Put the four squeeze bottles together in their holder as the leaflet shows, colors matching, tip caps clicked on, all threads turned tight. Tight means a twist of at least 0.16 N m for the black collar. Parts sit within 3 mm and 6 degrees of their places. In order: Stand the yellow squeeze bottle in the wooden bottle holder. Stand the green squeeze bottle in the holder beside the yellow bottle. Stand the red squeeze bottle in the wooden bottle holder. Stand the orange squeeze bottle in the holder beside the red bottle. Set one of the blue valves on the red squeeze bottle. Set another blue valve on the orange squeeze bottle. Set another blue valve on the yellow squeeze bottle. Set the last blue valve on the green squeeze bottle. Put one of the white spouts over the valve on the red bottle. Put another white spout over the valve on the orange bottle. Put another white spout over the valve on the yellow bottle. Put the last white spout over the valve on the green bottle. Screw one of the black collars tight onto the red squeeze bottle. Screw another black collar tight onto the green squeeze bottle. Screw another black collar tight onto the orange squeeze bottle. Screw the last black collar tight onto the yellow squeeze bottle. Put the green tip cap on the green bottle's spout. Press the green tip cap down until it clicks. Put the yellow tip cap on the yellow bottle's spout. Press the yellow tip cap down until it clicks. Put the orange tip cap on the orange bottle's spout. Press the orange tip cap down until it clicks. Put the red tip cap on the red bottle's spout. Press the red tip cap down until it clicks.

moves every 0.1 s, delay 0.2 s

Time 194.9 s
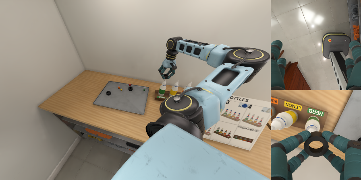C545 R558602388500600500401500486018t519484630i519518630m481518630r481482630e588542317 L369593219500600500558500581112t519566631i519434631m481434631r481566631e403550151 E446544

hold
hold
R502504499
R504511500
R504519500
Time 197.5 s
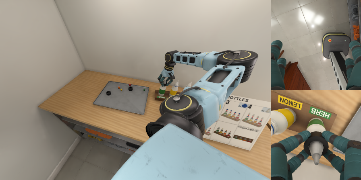C545 R560620389500600500401500484018t519484630i519518630m481518630r481482630e587544320 L369593219500600500558500581112t519566631i519434631m481434631r481566631e403550152 E446544

R500502499500528500500i501472486m501471485r501528486
R500503499499546501500
R500503499499559501500
R501503499499567500500
R500503499500569500500
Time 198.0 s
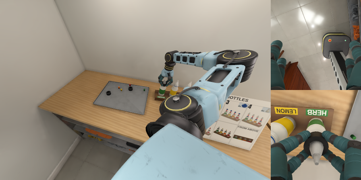C545 R560620389500600500404500528018t519484630i519518630m481518630r481482630e586543320 L369593219500600500558500581112t519566631i519434631m481434631r481566631e403550152 E446544

R500503499500570500500
R500503499500570500500i501472486m501471485r501528486
R501503499499571500500i501472486m501471485r501528486
R501503500499571501500i501472486m501471485r501528486
R501503499500571501500i501472486m501471485r501528486
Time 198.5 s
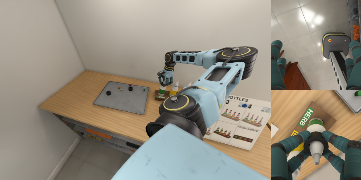C545 R560620389500600500473500596018t519484630i519518630m481518630r481482630e585541321 L369593219500600500558500581112t519566631i519434631m481434631r481566631e403550152 E446544

R501503499500570500500i501472486m501471485r501528486
R501503499500570500500i501472486m501471485r501528486
R501504499499570500500i501472486m501471485r501528486
R501504499500571501500i501472486m501471485r501528486
R500503499500571501500i501472486m501471485r501528486
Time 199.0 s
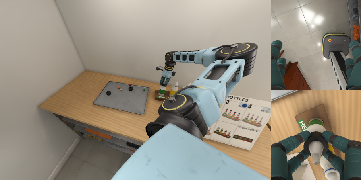C545 R560620389500600500568500573018t519484630i519518630m481518630r481482630e584538322 L369593219500600500558500581112t519566631i519434631m481434631r481566631e403550152 E446544

R500503499500571500500i501472486m501471484r501528485
R500503499499570500500i501472486m501471484r501528485
R501504499499570500500i501472486m501471485r501528486
R501504499500569500500i501472486m501471485r501528486
R501503499500562500500i501472486m501471485r501528486
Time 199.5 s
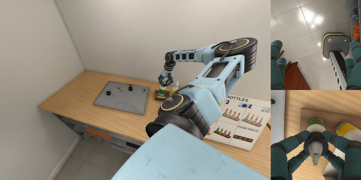C545 R560620389500600500598500479018t519484630i519518630m481518630r481482630e582535322 L369593219500600500558500581112t519566631i519434631m481434631r481566631e403550152 E446544

R500503499500552500500i501472486m501471485r501528486
R500503499500534501500i501472486m501471485r501528486
Ri501472486m501471485r501528486
R501503499i501472486m501471485r501528486
Ri501472486m501471485r501528486
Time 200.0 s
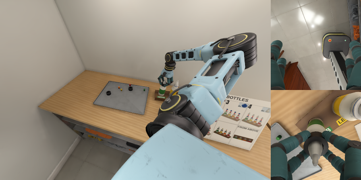C545 R560620389499600501564501423018t519484630i519518630m481518630r481482630e581533322 L369593219500600500558500581112t519566631i519434631m481434631r481566631e403550152 E446544

Ri502472486m501471485r502528486
Ri502472486m502471485r502528486
R501499500t499509497i501485494m501484494r501515494
R500498500t500499500i500499500m500501500r500499500
R499497500499500500500t500498500i500502500m500502500r500498500
Rt500496500i500504500m500504500r500497500
R500498499500493499500t500493500i500507500m500506500r500494500
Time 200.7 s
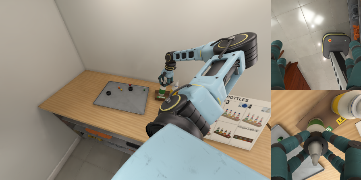C545 R560620389499600500563501422021t519482630i519519630m481519630r481480631e581533322 L369593219500600500558500581112t519566631i519434631m481434631r481566631e403550151 E446544

R500499499500479500500t499492500i500508500m500508500r500493500
R500499499501462500500t499494501
R501499499500447500500i500503501m500503501
R501499499500437500500i500500501m500500501
R501499499500432500500
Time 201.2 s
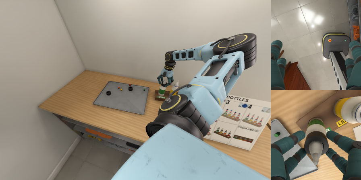C545 R559620389500600500582500442038t519473631i519527630m481528630r481473631e581534322 L369593219500600500558500581112t519566631i519434631m481434631r481566631e403550151 E446544

R500500499501431500500
R500500498501431500500
R500500498500430500500
R500499499500430500500
R501499499500430500500
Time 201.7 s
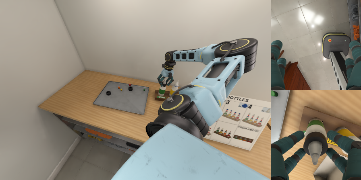C545 R560620389500600500593500536038t519473631i519527631m481527631r481472631e583537321 L369593219500600500558500581112t519566631i519434631m481434631r481566631e403550151 E446544

R501499499500430500500
R501500499500430500500
R500499499500430500500
R500499499500431500500
R500499499500431500500
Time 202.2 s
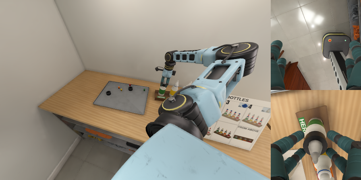C545 R560620389500600500517500599038t519473631i519527631m481527631r481472631e584539321 L369593219500600500558500581112t519566631i519434631m481434631r481566631e403550151 E446544

R500500499500430500500
R501500499500430500500
R501499499500430500500
R501499498500430500500
R500499498500430500500
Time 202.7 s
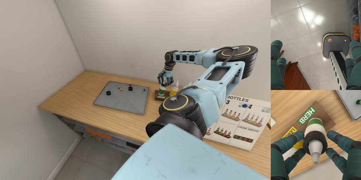C545 R560620389500600500425500566038t519473631i519527631m481527631r481472631e585541320 L369593219500600500558500581112t519566631i519434631m481434631r481566631e403550151 E446544

R500499499500430500500
R500499499500431500500
R500499499500431500500
R500500499500430500500e502506499
R501500499500430500500
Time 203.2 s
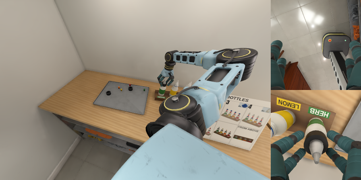C545 R560620389500600500405500470038t519473631i519527631m481527631r481472631e586543320 L369593219500600500558500581112t519566631i519434631m481434631r481566631e403550151 E446544

R501500499500430500500
R501499499501430500500
R500499499501436500500
R500499498500446500500
R500499498500462500500
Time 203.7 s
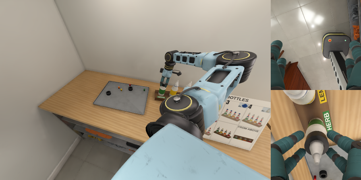C545 R560620389500600500476500403038t519473631i519527631m481527631r481472631e587545320 L369593219500600500558500581112t519566631i519434631m481434631r481566631e403550151 E446544

R500499499500479500500
hold
hold
hold
hold
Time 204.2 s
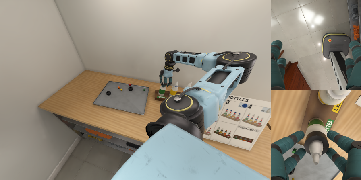C545 R559620389500600500519500402038t519473631i519527631m481527631r481472631e587545320 L369593219500600500558500581112t519566631i519434631m481434631r481566631e403550151 E446544

Rt500505500i500494500m500495500r500504501
hold
Rt500505500m500494500
Rt500505500i500494500m500494500r500505500
Rt500505500i500494500m500494500r500506500
Rt500505500i500494500m500494500r500506500
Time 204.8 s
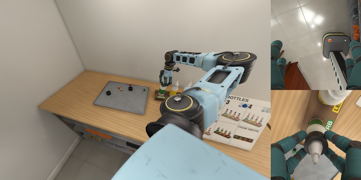C545 R559620389500600500519500402027t519478631i519521631m481521631r481476631e587545320 L369593219500600500558500581112t519566631i519434631m481434631r481566631e403550151 E446544

R501501498t500500499i500499500m500500499r500503500
R501502499t500508497i500487495m500487495r500512496
R501503499t500516493i500475488m500475488r500524489
R500503499t500522490i500467482m500467483r500532483
R500503499t500519492i500471485m500472486r500528486
R500504499t500519492i500469484m500470485r500530485
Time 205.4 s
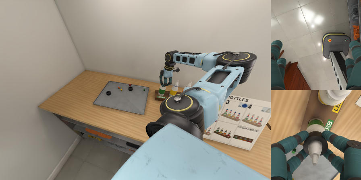C545 R560620389500600500519500402020t519482630i519517631m481518630r481481631e587545320 L369593219500600500558500581112t519566631i519434631m481434631r481566631e403550152 E446544

R501504500500507500500r500529485
R501504500500520500500
R501503500500537500500
R501503500500553501500
R501504500500564501500
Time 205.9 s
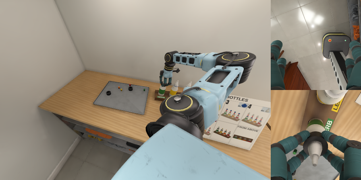C545 R560620389500600500506500400018t520483630i519517631m481517630r481482630e587545321 L369594219500600500558500581112t519566631i519434631m481434631r481566631e403550152 E446544

R501504500500569500500
R501504500499570500500
R501504500499570500500
R501503500500571500500
R501503500500571500500
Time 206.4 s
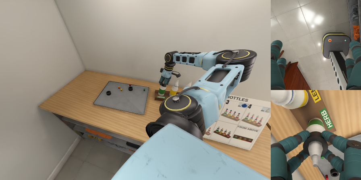C545 R560621389500600500424500435018t520483630i519517631m481517630r481482630e586543321 L369593219500600500558500581112t519566631i519434631m481434631r481566631e403550152 E446544

R501504500500571500500
R501504500500570501500
R501503500500570501500
R502503500499570500500
R502504500499571500500
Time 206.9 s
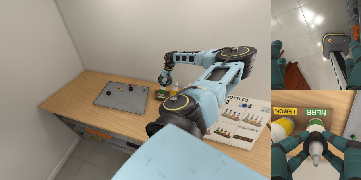C545 R559621389500600501405500531018t520483630i519517631m481517630r481482630e585541321 L369593219500600500558500581112t519566631i519434631m481434631r481566631e403550152 E446544

R501504499500571500500
R501503499500571500500
R501503499500570500500
R501504500500570501500
R501504500500571501500
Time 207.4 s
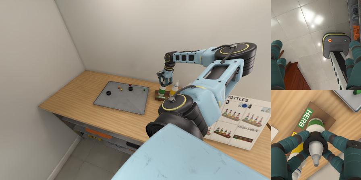C545 R560621389500600500477500597018t520483630i519517631m481517630r481482630e584538322 L369593219500600500558500581112t519566631i519434631m481434631r481566631e403550152 E446544

R501503499500571500500
R501503499499571500500
R501504500499570500500
R501504500500570500500
R501504499500570500500t498518493i501469484m501470485r501530485
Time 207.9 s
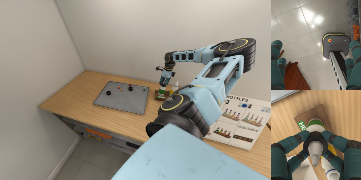C545 R560621389500600500571500570018t520483630i519517631m481517630r481482630e582535323 L369593219500600500558500581112t519566631i519434631m481434631r481566631e403550152 E446544

R501503499500571500500i501469484m501470485r501530485
R501503500500571501500i501469484m501470485r501530485
R501504500500571500500t499518493i501469484m501470485r501530485
R501504500500565500500i501469484m501470485r501530485
R500504499500555500500i501469484m501470485r501530485
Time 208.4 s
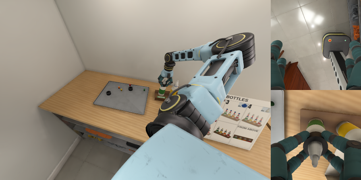C545 R560621389500600500597500475019t519482630i519517631m481517630r481482630e580532324 L369593219500600500558500581112t519566631i519434631m481434631r481566631e403550152 E446544

R501503499500539500500i501469484m501470485r501530485
Ri501469484m501470485r501530485
R501503500500509501500i501469484m501470485r501530485
Ri501469484m501470485r501530485
Ri501469484m501470485r501530485
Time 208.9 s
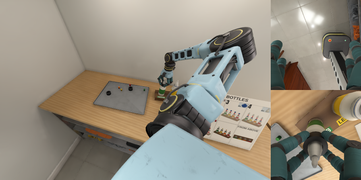C545 R560621389500600500564500423019t519482630i519517631m481517630r481482630e578530324 L369593219500600500558500581112t519566631i519434631m481434631r481566631e403550152 E446544

Ri501469483m501470485r501530485
R501500500t499514495i501476489m501477490r501523490
R501499499t500505498i500491497m500492497r500508497
R501498499t500499500i500501500m500501500r500499500
Rt500497500i500503500m500503500r500497500
R501498499500498500500t500496500i500505500m500505500r500496500
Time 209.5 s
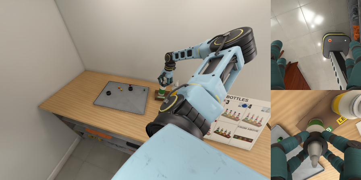C545 R560621389499600500563500422020t519481630i519518631m481518630r481481631e578530323 L369593219500600500558500581112t519566631i519434631m481434631r481566631e403550152 E446544

R501498499500486500500t500493500i500509500m500508500r500493500
R500499499500471500500t499492501i500509500m500508500r500493500
R500499499500454500500t500495501i500506500m500505500r500496500
R500500499500442500500t500499501i500502500
R501500498500434500500
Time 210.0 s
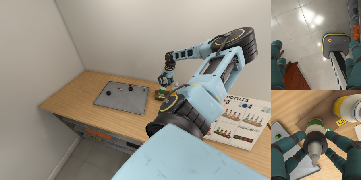C545 R560620389500600500577500436038t519473631i519527631m481526631r481473631e579531323 L369593219500600500558500581112t519566631i519434631m481434631r481566631e403550151 E446544

R501500498501431500500i500499500
R501499499501430500500
R500499499500430500500
R500499499500430500500
R500499499500431500500
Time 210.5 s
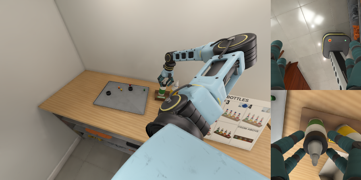C545 R560621389500600500596500527038t519473631i519527631m481528631r481473631e582534322 L369593219500600500558500581112t519566631i519434631m481434631r481566631e403550151 E446544

R501500499500431500500
R500500499500431500500
R500499499500430500500
R500499498500430500500
R501499499500430500500
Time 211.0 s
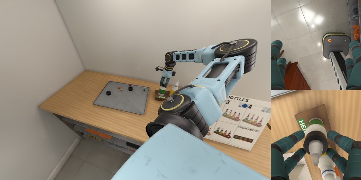C545 R560620389500600500527500596038t519473631i519527631m481528631r481473631e583537321 L369593219500600500558500581112t519566631i519434631m481434631r481566631e403550151 E446544

R501500499500430500500
R500499499500430501500
R500500499500430500500
R500499499500430500500
R501499499501430500500
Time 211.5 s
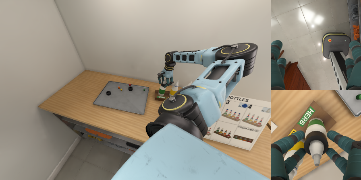C545 R560620389500600500432500573038t519473631i519527631m481528631r481473631e585540321 L369593219500600500558500581112t519566631i519434631m481434631r481566631e403550151 E446544

R501499498500431500500
R501499498500433500500
R500499499500445500500
R500499499500460500500
R500500499500477500500
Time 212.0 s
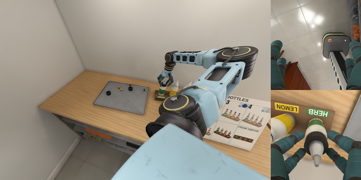C545 R560620388500600500402500481038t519473631i519527631m481528631r481473631e586542320 L369593219500600500558500581112t519566631i519434631m481434631r481566631e403550151 E446544

hold
hold
hold
hold
Rt500505500i500495500m500496500r500504500
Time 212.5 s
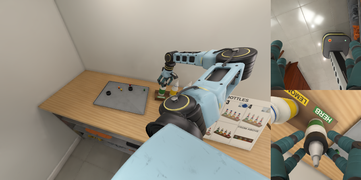C545 R560621389500600500411500455038t519473631i519527631m481528631r481473631e586542320 L369593219500600500558500581112t519566631i519434631m481434631r481566631e403550151 E446544

hold
Rt500505500i500495500r500505500
Rt500505500i500495500m500496500r500504500
Rt500505500i500495500m500496500r500504500
Rt500505500i500495500m500496500r500504500
R500502499t500501500i500501500m500499500r500499500
R500505499t500513495i500481493m500482494r500518494
R500507499t500524488i500464480m500465482r500535481
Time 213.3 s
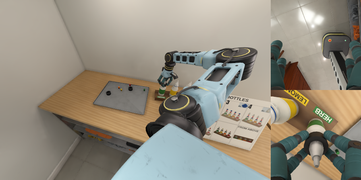C545 R560621389500600500411500455024t519481632i519521631m481522631r481478631e586542320 L369593219500600500558500581112t519566631i519434631m481434631r481566631e403550151 E446544

R501508499t500532480i500454467m500455469r500546468
R501509499t499530482i500457469r500544469
R501509499500500500500m500458471r500543470
R501510500500507500500
R501510500499521500500t498526485
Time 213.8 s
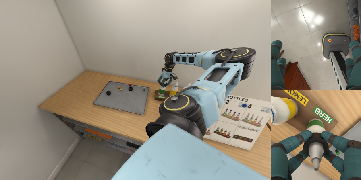C545 R560622389500600500411500455013t521487628i519516629m481518629r481481630e586542322 L369594219500600500558500581112t519566631i519434631m481434631r481566631e403550152 E446544

R501509500499538500500
R501510500499553500500
R501510500499563500500
R502510500498568501500
R502510500498570501500
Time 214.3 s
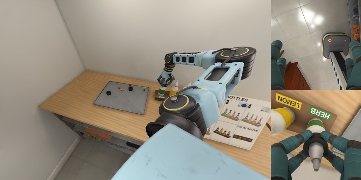C545 R560622389500600502400500499013t521487628i519516629m481518629r481481630e585541322 L369594220500600500558500581112t519566631i519434631m481434631r481566631e403550153 E446544

R502510501498570501500
R501510500499571501500
R501510500499571501500
R501510500499571501500
R502510500499570501500
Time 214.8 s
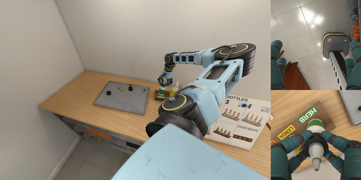C545 R560622390500600502446499584013t521487628i519516629m481518629r481481630e584539323 L369594220500600500558500581112t519566631i519434631m481434631r481566631e403550153 E446544

R502510500498570501500
R502510500499570501500
R501510500499571501500
R501510500499571501500
R501510500499571501500
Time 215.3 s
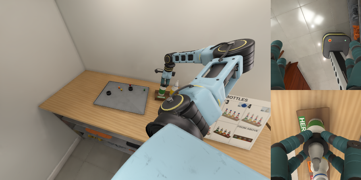C545 R560622390501600501544499590013t521487628i519516629m481518629r481481630e582536324 L369594220500600500558500581112t519566631i519434631m481434631r481566631e403550153 E446544

R501511500500571501500
R501511499500571501500
R500510500500571501500
R501510500500566501500
R501511500500558501500
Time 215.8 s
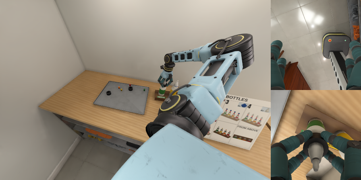C545 R560622390501600501600499510012t521487628i519516629m481518629r481481630e580533325 L369594220500600500558500581112t519566631i519434631m481434631r481566631e403550153 E446544

R501511500500545501500
R501511500500530501500
R501510500500518501500
hold
hold
